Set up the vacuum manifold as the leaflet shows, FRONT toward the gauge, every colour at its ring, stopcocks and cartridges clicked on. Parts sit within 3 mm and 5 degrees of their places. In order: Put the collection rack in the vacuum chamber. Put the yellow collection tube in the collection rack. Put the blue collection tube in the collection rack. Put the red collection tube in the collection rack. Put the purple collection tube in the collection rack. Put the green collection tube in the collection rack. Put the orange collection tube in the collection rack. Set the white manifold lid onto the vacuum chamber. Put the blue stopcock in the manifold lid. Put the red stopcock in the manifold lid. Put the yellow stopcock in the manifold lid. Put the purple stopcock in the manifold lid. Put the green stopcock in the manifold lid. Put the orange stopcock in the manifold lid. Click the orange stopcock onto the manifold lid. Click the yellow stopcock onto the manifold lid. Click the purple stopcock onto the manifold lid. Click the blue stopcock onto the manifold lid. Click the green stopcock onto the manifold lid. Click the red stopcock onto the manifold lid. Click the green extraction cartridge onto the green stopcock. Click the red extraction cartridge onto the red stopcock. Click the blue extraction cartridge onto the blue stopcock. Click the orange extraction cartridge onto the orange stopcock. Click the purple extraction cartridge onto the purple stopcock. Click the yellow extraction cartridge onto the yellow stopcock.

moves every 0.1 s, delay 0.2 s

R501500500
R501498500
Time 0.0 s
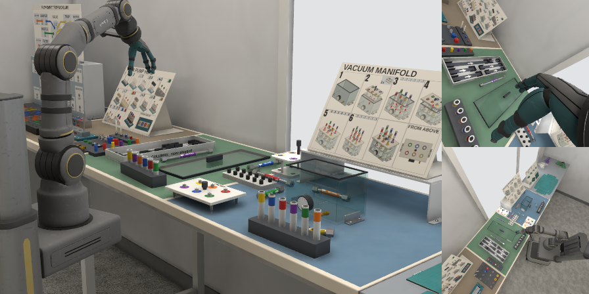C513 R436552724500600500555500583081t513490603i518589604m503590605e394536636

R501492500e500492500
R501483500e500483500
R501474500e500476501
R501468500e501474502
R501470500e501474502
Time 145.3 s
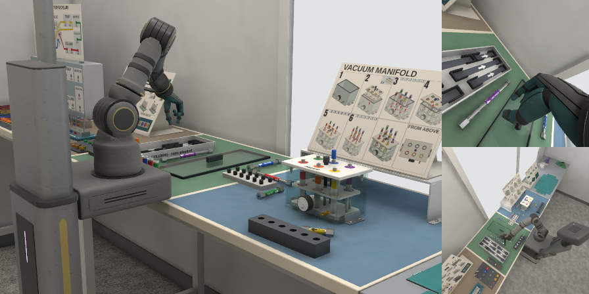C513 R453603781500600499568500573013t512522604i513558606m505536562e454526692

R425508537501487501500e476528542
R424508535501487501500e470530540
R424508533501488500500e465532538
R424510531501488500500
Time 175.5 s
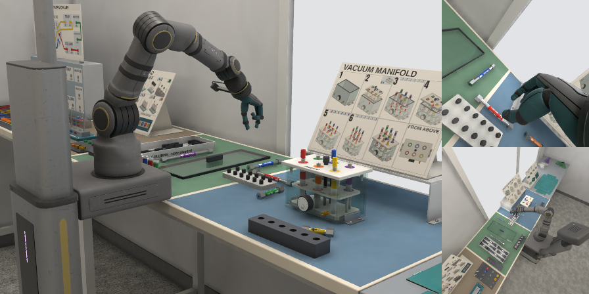C513 R520595722501600499579500561014t513521605i513558606m505537563e455518648

R447508563500488501500
R446508562500487500500e506502533
R444507561500487500500e508505534
R442507560501487500500e509508535
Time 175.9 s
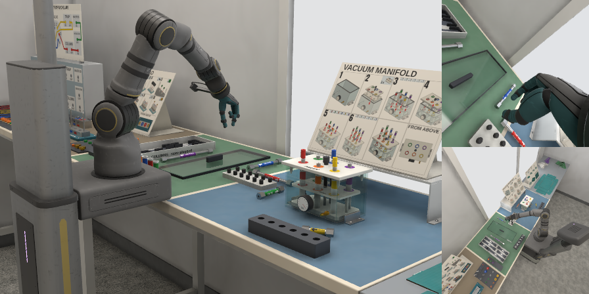C513 R502598745501600499569500572014t513521605i513558606m505537563e456518659

R441508558501488500500e508510537
R440508557501488500500
R439508555500488500500
R437508554500488500500
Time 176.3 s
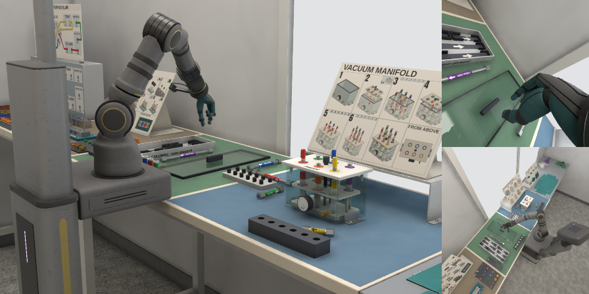C513 R483601765501600500558500581014t513521605i513558606m505537563e459521672

R436508553500487501500e501521545
R435507551501487501500e498524546
R434507550501488500500e493526546
R433507548501488500500
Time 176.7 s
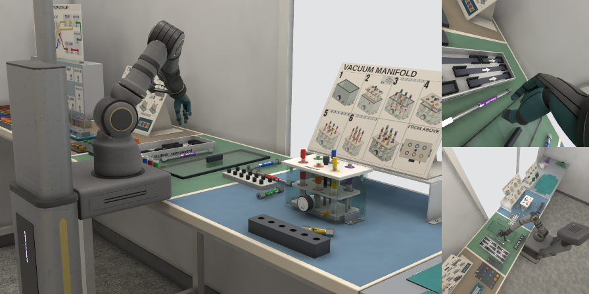C513 R461603784500600499546501589014t513521605i513558606m505537563e460528687

R432508547501488500500
R431508545501488500500
R430508543501488500500
R430508542500488500500
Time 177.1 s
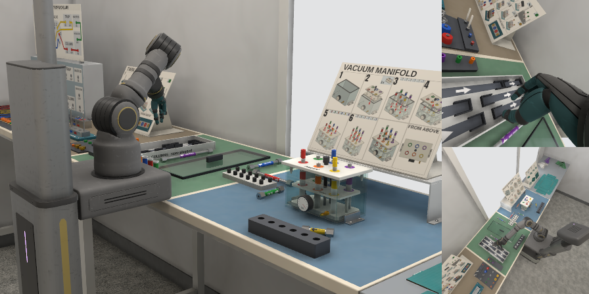C513 R438606802501600500533500595014t513521605i513558606m505537563e455537704

R431511539500488501500e459542538
R434515536501489501500e455545534
R447524528501491501500
R463531520501493500500
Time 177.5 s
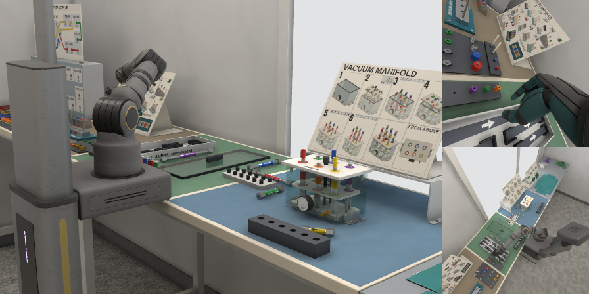C513 R414610816500600499519501598014t513521605i513558606m505537563e441551718

R480532511
R492527505
R498516501
hold
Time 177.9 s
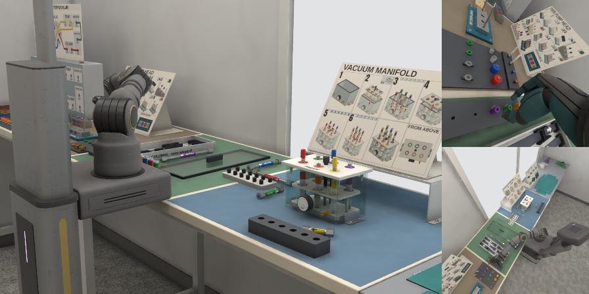C513 R405621822500600499513501599014t513521605i513558606m505537563e432562723

R501502499
hold
hold
hold
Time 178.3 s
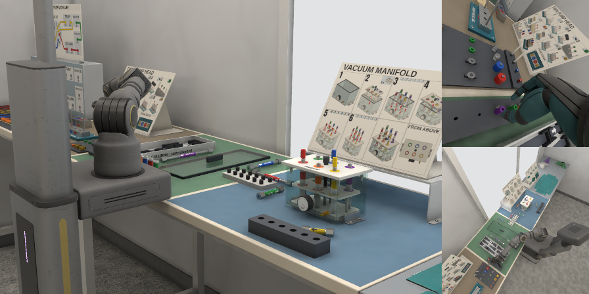C513 R404623822500600500513500599014t513521605i513558606m505537563e432563723

hold
hold
R501498498
hold
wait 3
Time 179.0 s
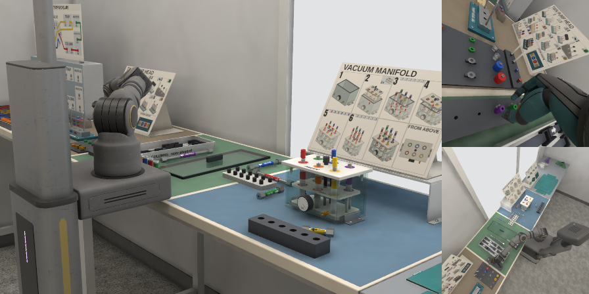C513 R405623821500600500513500599014t513521605i513558606m505537563e432562723

R501507499
R501516499
R501521498
R501521499
R501514499
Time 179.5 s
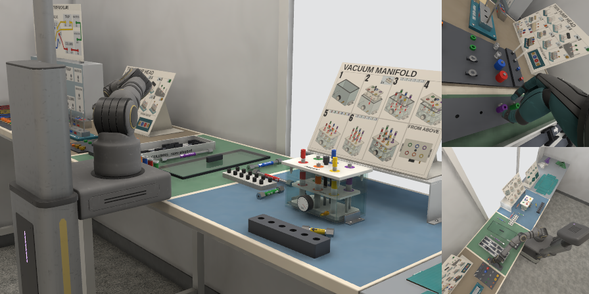C513 R405627821500600500513500599014t513521605i513558606m505537563e432564723

R501507499
hold
Rt500503500i499496500
Rt500506500i500494500
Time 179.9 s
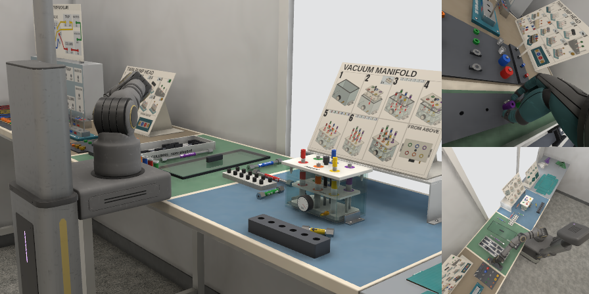C513 R405631821500600500513500599014t513521605i513558606m505537563e432565723

Ri500493500
Rt500505500i501493500
Rt500505500i501493500
Rt500505500i501493500
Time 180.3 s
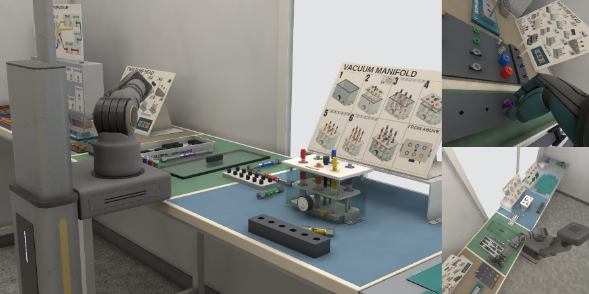C513 R405631821500600500513500599005t513527605i513551606m505537563e432565723

Rt500503499i500495498
Rt501507497i501491496m500500497
R501498499i501492496
R501491499t501511497i501491497
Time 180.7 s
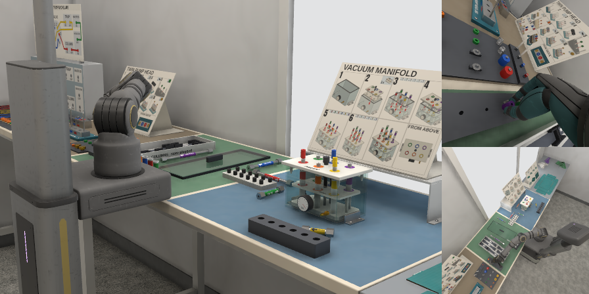C513 R405630821500600500513500599003t513527605i513548606m505537562e432565723

R501483499t501510498m500500497
R500479499
R500480499
R500486500i502490497m500500497
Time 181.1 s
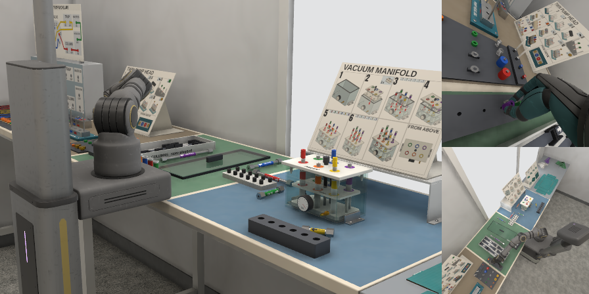C513 R405626821500600500513500599002t513528605i513548606m505537558e432563723

hold
hold
R501499499
hold
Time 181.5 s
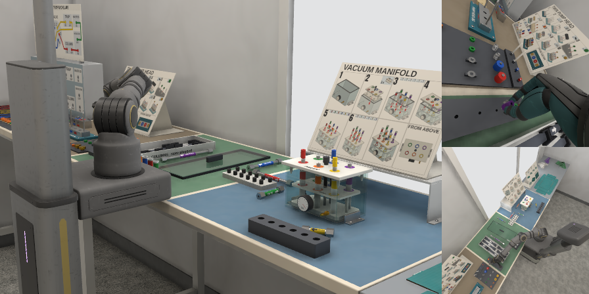C513 R405623821500600500513500599002t513528605i514548606m505537555e432562723

hold
R502489499
R505478498500501500500
R515466493500503500500e515481493
R528460487500505500500
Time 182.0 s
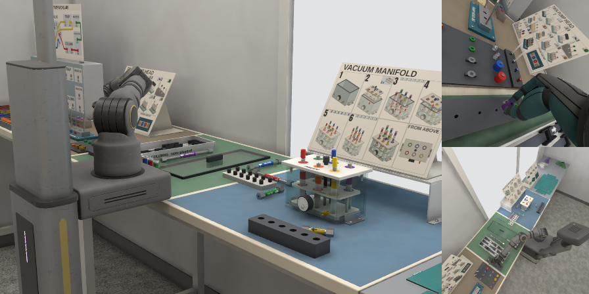C513 R405621821500600500513500599002t513528605i514548606m505537555e433560722

R545462478500508500500
R558468471500510500500
R568478465500512500500
R572486462500513501500
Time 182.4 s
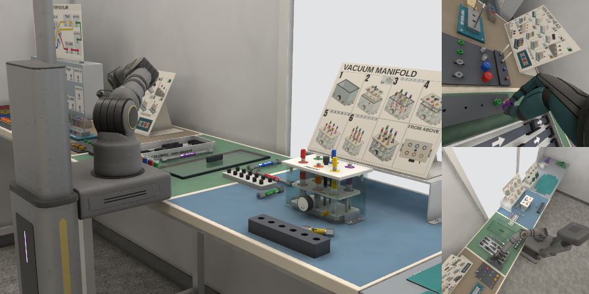C513 R415609816500600500520500598002t513528605i514548606m505537555e443548716

R574490460499514501500e535469461
R573492459499514500500e530473459
R572492457499515500500e525475458
R571492456500514500500
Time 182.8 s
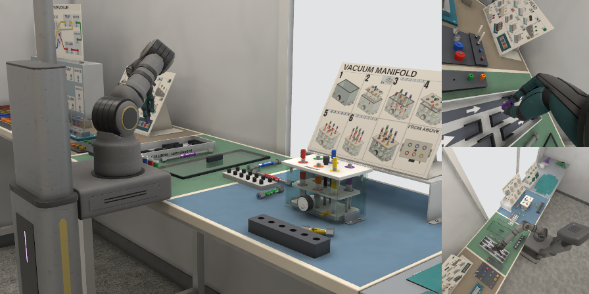C513 R439604803500600501534500594002t513528605i514548606m505537555e455536702

R570492454500515500500
R569492453499514500500
R567492452499514500500e507481459
R567492451499514500500e505484460
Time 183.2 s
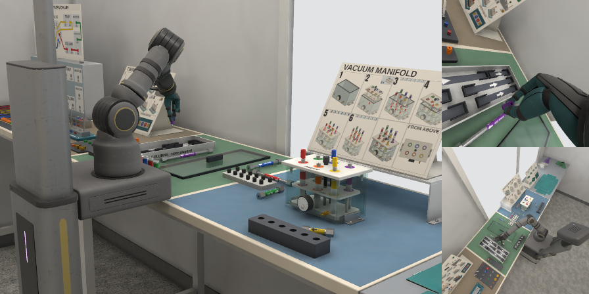C513 R463601788500600501550499587002t513528605i514548606m505537555e460528687

R566492449500515500500e502485461
R565491448500515500500
R563491446500515500500
R562492445499514500500
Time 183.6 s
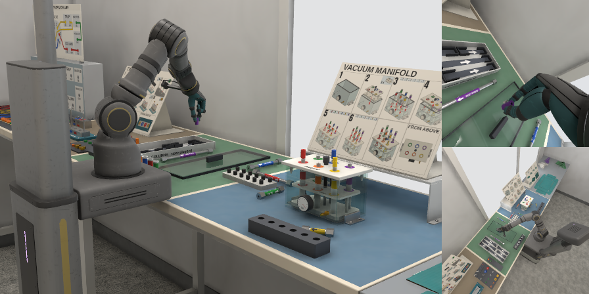C513 R485599770500600501564500577002t513528605i514548606m505537555e461522674

R561492444499514500500e497494470
R560492443500514500500e499496471
R559491442500514500500t502509497i501491497m500500499e499498472
R558491441500514500500e499499475
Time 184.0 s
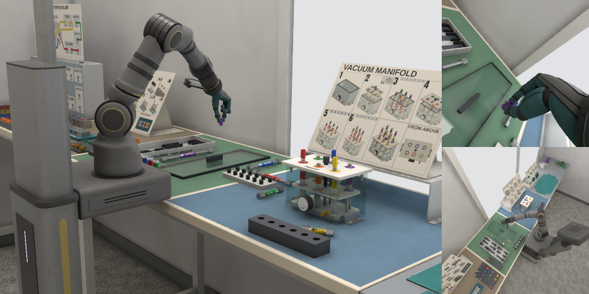C513 R506596751500600500576500565002t513528605i514548606m505537555e459520663

R556492439500515500500e500500476
R555492438500515500500e502502477
R553492437500515500500e503504478
R552492436500514500500e505506479
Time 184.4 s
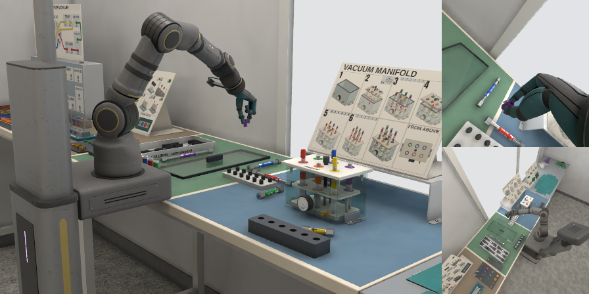C513 R525593730500600501586500551002t514528605i514548606m505537555e459520654

R551492435500514500500e506507479
R550492434499514500500e508508480
R549492433499514500500e509510481
R547492432500514500500e510512481
